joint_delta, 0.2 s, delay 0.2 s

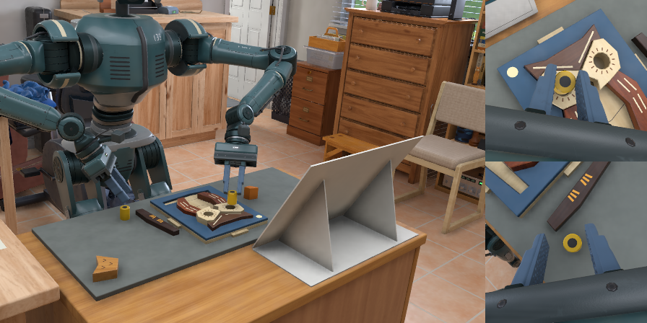R joints 93 73 -122 132 -119 32 13, 372 -186 82, 34 48 -81, 82 -57 0, 43. L joints 89 35 -113 105 -129 35 48, 520 41 95, 48 -46 -75, -71 -71 -2, 23. Torso joints 420. Base. Camera 1456 -781 633, -69 63 -35, 65 76 7

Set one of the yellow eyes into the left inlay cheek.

R501499500500500501501500 L492496502495501496500477 B500500500
